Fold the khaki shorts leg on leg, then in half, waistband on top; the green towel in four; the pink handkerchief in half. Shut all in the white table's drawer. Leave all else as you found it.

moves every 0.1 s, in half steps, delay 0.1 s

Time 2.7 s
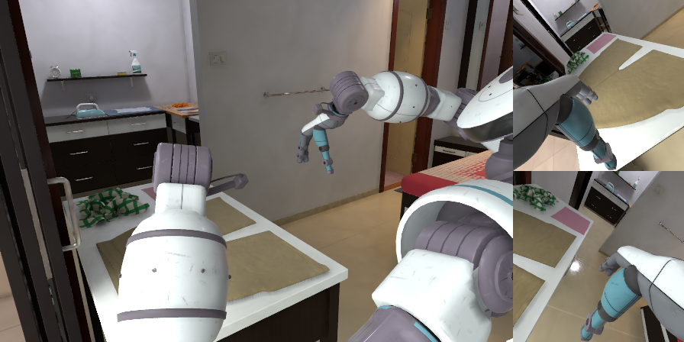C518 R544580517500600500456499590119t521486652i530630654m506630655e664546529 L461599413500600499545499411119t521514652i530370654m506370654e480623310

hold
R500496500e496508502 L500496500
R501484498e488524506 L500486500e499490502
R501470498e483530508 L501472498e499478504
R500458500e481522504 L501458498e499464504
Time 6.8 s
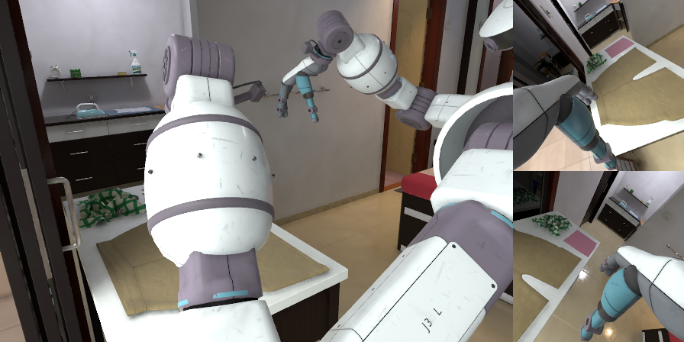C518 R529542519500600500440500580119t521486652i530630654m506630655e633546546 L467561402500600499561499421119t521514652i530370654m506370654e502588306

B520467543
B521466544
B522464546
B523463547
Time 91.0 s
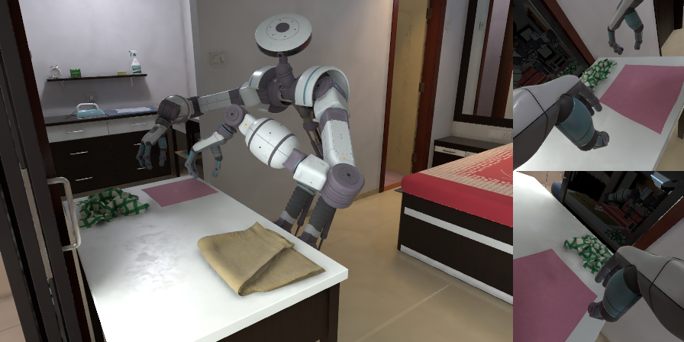C518 R386607624496600494439493421046t521525653i530591654m506591655e408566763 L447606576493600500600507506048t521476653i530408655m506408654e566604525

R458504483501534498500t500507499i500496499m500497499 L431504484500512500500t500495500i500503500m500502500
R461504483501536498500t500501500i500499500m500499500 L431506484500512500500t500501500i500499500m500501500
R461504483503536499500t500504500i500497500m500498500e484506453 L434508484501510498500t500498500i500502500
R464506482503536499500t500497501i500501501m500500501e484504450 L434510486499510497500t500501500m500502500
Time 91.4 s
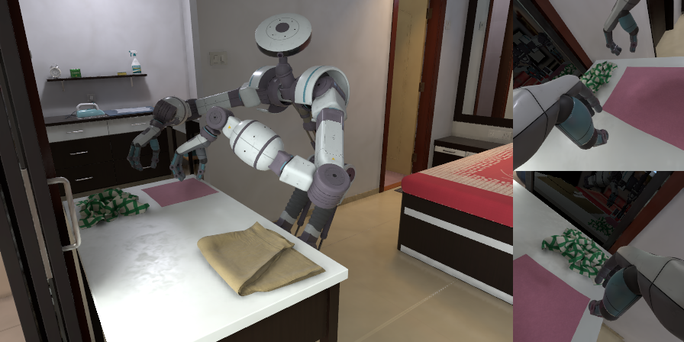C518 R378608621497600495423495437039t522529653i530588654m506589654e406569755 L434607573494600500600506498041t522471653i530411655m506409655e555604526

R464506482503536499500t500499500m500499500 L437510486498510499500t500499500
R466510486501536498500i500501500 L441512486500512500500i500501500m500501500
R467506485501534498500i500499500m500499500 L444510486500512500500t500494499i500504499m500502499
R470508487503534499500 L446512487500512500500t500499500i500502500m500503500
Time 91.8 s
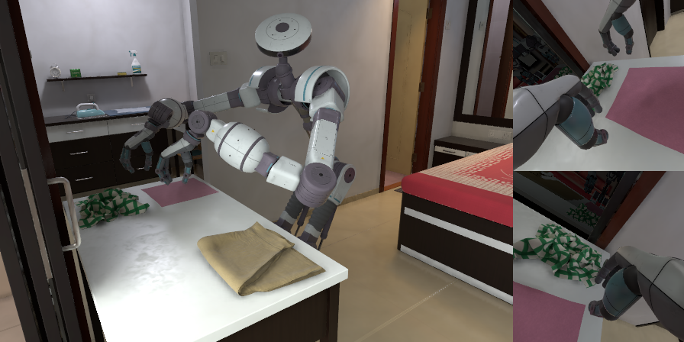C518 R370609617498600497409497458041t521528653i530589655m506589654e403570745 L421609570497600500599503490040t522471653i530412655m506411655e545603528

R470508487503534499500t500501500i500498500m500499500 L449512489498510499500t500497500i500503500m500502500
R472510488503536499500t500503500i500498500 L452514489499510497500t500502501i500499501m500500501
R475510487501536498500t500501500m500498500e492504448 L454514490499510497500t500499500i500501500m500503500
R476510489501536498500t500501500i500498500m500499500e492502448 L455514491500512500500t500497500i500502500m500502500
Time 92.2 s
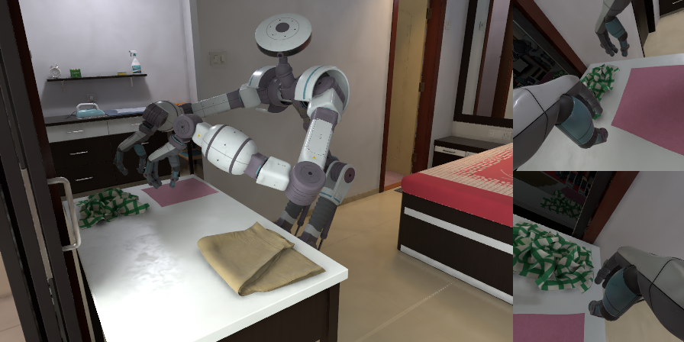C518 R365611615499600499402498481038t522528653i530587655m506588655e402573735 L411612567499600500598501482035t522469653i530415655m506413654e537602530

R475510490503534499500t500505499i500495499m500497499 L460514492500512500500t500499500i500502500
R480512491503530499500t500500501i500499500m500499500 L464514492500510500500t500499500
R481514492503526499500i500501500 L465514491500508500500m500501500
R483518493501522498500t500498501 L467518495500508500500
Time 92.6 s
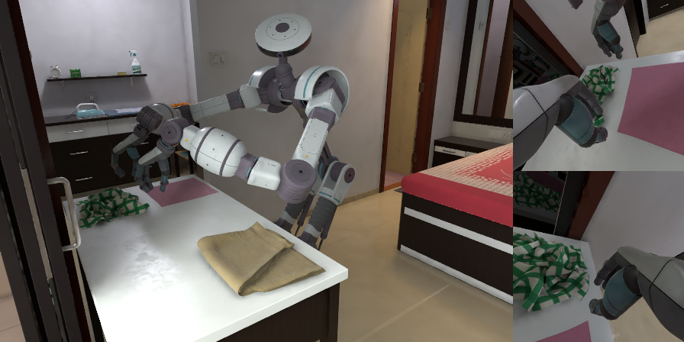C518 R360613613500600500400500505032t522532653i530583654m506586654e401574725 L402615565500600500597500474032t522467653i530416655m506415654e530601532

R484522491500516500500 L470520494500506500500
R485524494502514501500 L475520495500506500500
R489522495502512501500 L479520495499506502500
R492518494500510500500 L485516497499504502500
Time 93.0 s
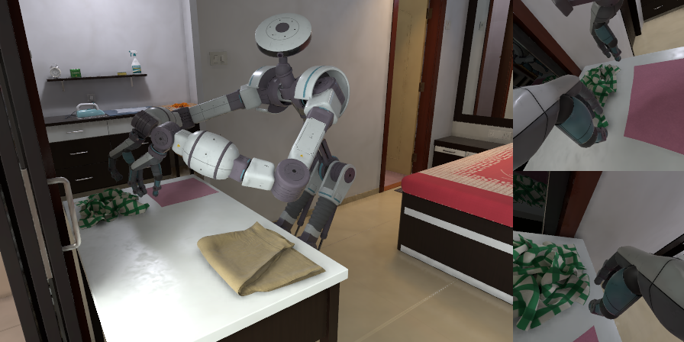C518 R356617611500600500402500518035t522530654i530586655m506586655e401576720 L396619564501600501595500470031t522467653i530416655m506416654e525601534

R494516498499508502500 L489514498500502500500
R496512499499506502500 L493508500500502500500
R498508499 L496504499
L497502501
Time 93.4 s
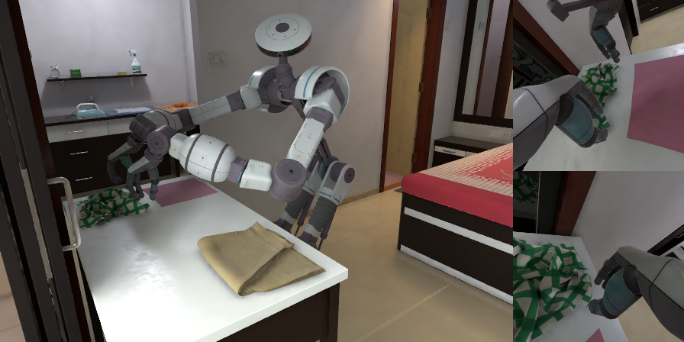C518 R355620611500600500403500524035t522530654i530586655m506586655e401578717 L394622563500600500594500467031t522467653i530416655m506416654e523601535

hold
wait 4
L500498500
hold
hold
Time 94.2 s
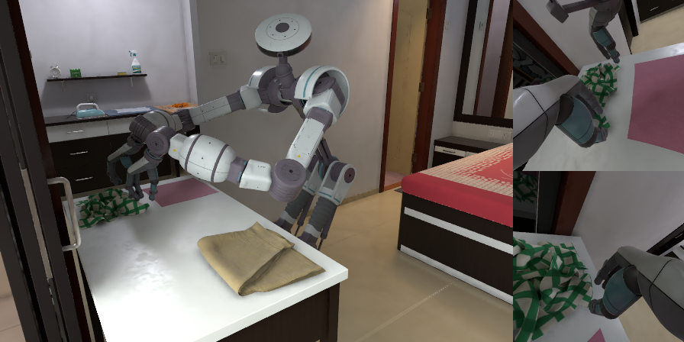C518 R355621610500600500403500525035t522530654i530586655m506586655e402578717 L393622563500600500594500467031t522467653i530416655m506416654e523601536

hold
R493504503500494500500 L497506501
R488508504500488500500t500501500i500499500m500499500e498492513 L496514502501502503500
R485516504501484498500 L495522504
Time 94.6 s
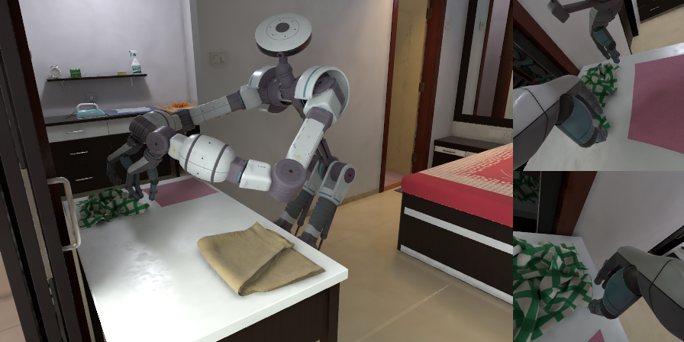C518 R354621611500600500402500522035t522530654i530586655m506586655e402578717 L393623563500600500594500467031t522467653i530416655m506416654e523601536

R486518503500484500500 L496524502
R492524502500490500500 L497528501
R496526499 L498530499
R499524497 L498526499
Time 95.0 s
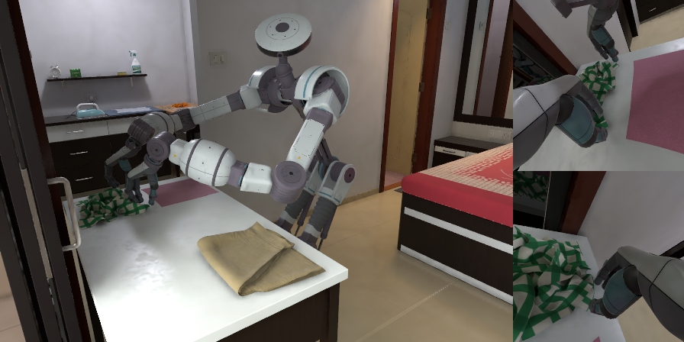C518 R352625611500600501401500514034t522531654i530585654m506585654e402578720 L392628564499600500594501466031t522467653i530416655m506416654e524603537

R499520497 L498520499e506504499
R501510498 Le505500496
L500504500
hold
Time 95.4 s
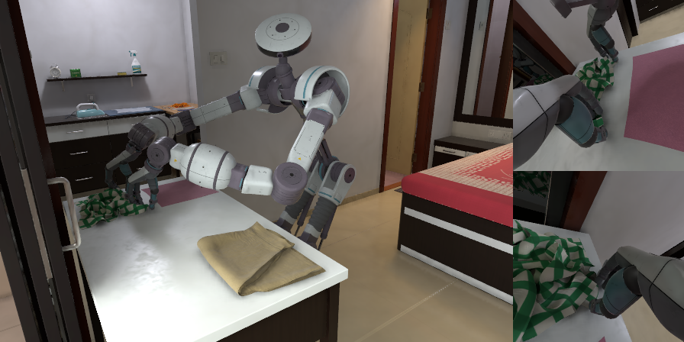C518 R352629611500600500401500514034t522531654i530585654m506585654e402580720 L392631564499600500594501466031t522467653i530416655m506416654e525604537

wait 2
R500502500 L500502500
R500504500 L500504500
R500506500 L500506500
R500508500 L500506500
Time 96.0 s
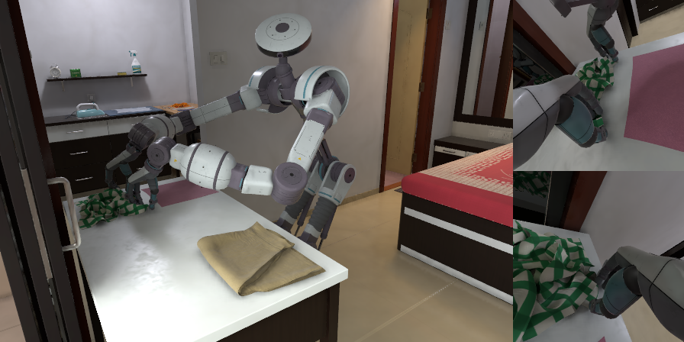C518 R352629611500600500401500514034t522531654i530585654m506585654e402580720 L392632564499600500594501466031t522467653i530416655m506416654e525604537

R500508500 L500506500
R500508500 Lt500501500
R500508500
hold
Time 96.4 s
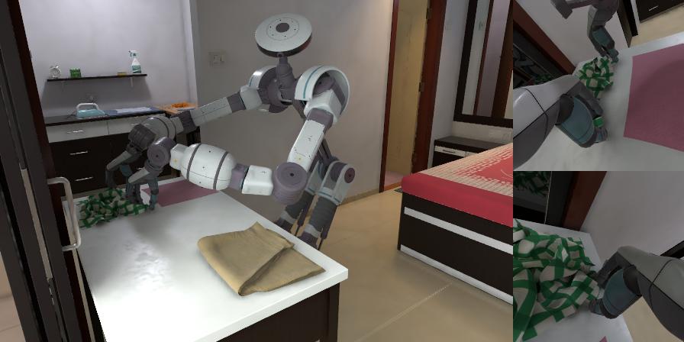C518 R352630611500600500401500514034t522531654i530585654m506585654e402581720 L392632564499600500594501466031t521467653i530416655m506416654e525605537

Rt500502499 L497508501t500501500i500501500
Rt500508498i500496499m500498499 Lt500495499i500504499m500502499
Rt501514497i500492499m500496499 Lt501487498i500509498m500504499
Rt501519495i500488497m500494498 L500506500t502479495i500513496m500506498
Rt501515496m500495499 L498506499501500503500t502481495i500511497m500506498
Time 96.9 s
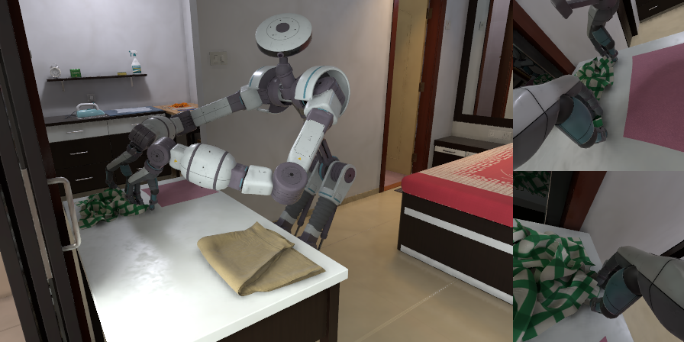C518 R352630611500600500401500514025t522537652i530582654m506583654e402581720 L392632564499600500594501466026t521465652i529420654m506418654e524605537

R502506501t499490502i500505501m500502501 Lt501493498i500504499m500504499
R502504501t499484504i500510503 L500502500t499506502i500497502m500500501
R500500500i500512504 L500500500t499508503i500496502
Rt499492502i500510503
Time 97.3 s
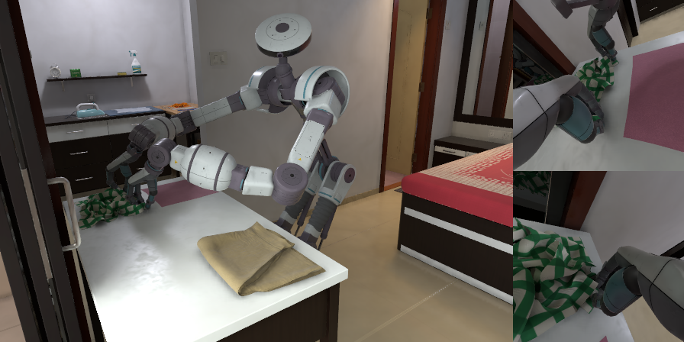C518 R352630611500600500401500514019t522540651i530578653m506582654e402581720 L392633564498600500594502466005t523451649i530428652m506423652e525605537

Rt499493502 Lt500503501i500500501m500501501
Rt500497501i501506501 Lt500501501i500501500
Rt500499500
Rt500501499 Lt499501501
Ri500503500 Lt499502501
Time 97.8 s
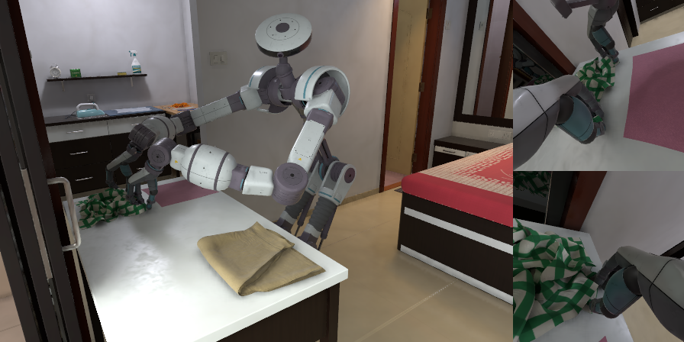C518 R352630611500600500401500514031t521532653i530585655m506583654e402581720 L392632564498600500594502466010t522455652i529426653m506423654e525605537

Rt500501500i500502500 Lt499503501i500499501
Rt500499500i500501500
R498506499500500500500t500501500i500499500 Lt499504501i500499501
R500506500501500503500t501508498i500493498m500497499 L500506500t499505501i500498500m500499500
R500506500501500506500t502516496i500488497m500495498 Lt499506501i500497500
R500506500t502519495i499486497m500493498 Li500498500
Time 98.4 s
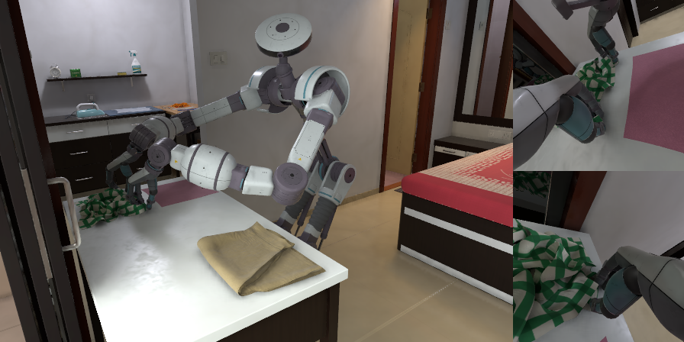C518 R352630611498600500401498514026t521536652i530581654m506582654e403581720 L392632564498600500594502466012t522456652i530425654m506423654e525605537

R500506500501500503500t502517495i499489497m500494498 L499508497t499506502m500500501
R500504500t501511497i500493498m500495499 Lt499507502
R499504502t500505499i500496499 L501506498t499505501m500499500
R497506501t499499501i500499500m500499501 Lt500499500i500503500m500501500
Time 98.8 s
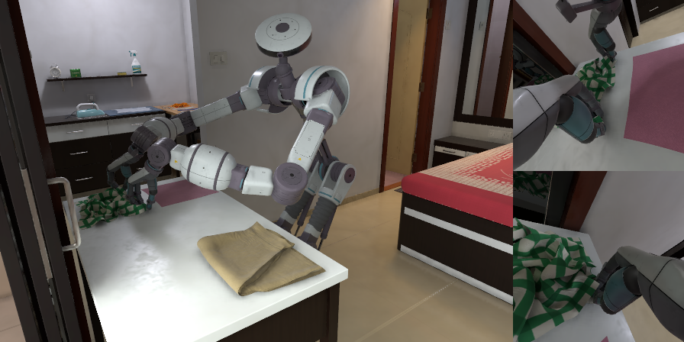C518 R352630611496600500401496514001t523551648i530571652m506575652e403581721 L392632564498600500594502466014t522457652i530423654m506423654e525605537

R498506499t499496502i500500501 Lt500496499i500504499
Rt499494502i500502501 L498508499
R500508500t499494503i500503502m500501501 Lt500498500
Rt499493503 Lt500500501
Ri500503502m500501501 Lt500497500i500502500m500501500
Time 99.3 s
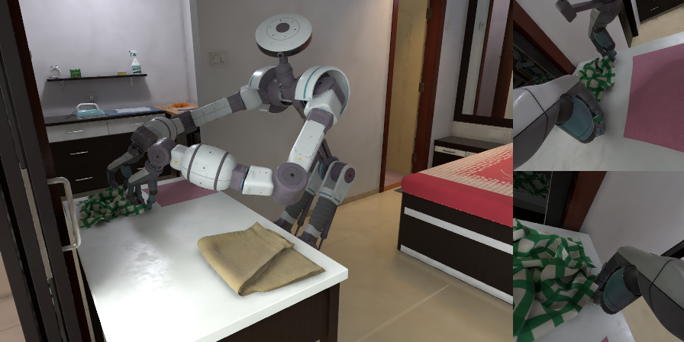C518 R352630611496600500401496514003t522549650i529571653m506575653e403582721 L392632564498600500594502466010t522455652i529427653m506424654e525605537

Rt499491502i500504501m500502501 Lt500496499
R500508500t499489502i500506501m500503501 Lt500498499
Lt500499500m500501500
Rt499489503i500506502m500503501 L497506501t500502500i500499500
Ri500504501m500501500 Lt500502501i500498501
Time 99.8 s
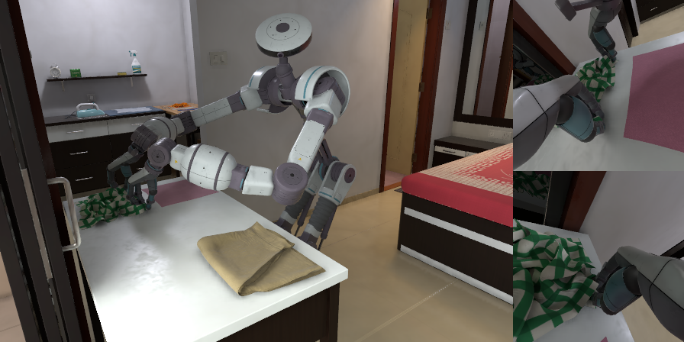C518 R352630611496600500401496514011t522545651i529576654m506577654e403581721 L392632564498600500594502466006t522453652i529429653m506425654e525605537

Rt499496502i500501500m500499500 Lt500501500i500499500
Rt500503500i500495499m500496499 Lt500499500i500501500
R502508501t500508498i500491498m500495499
Rm500496499
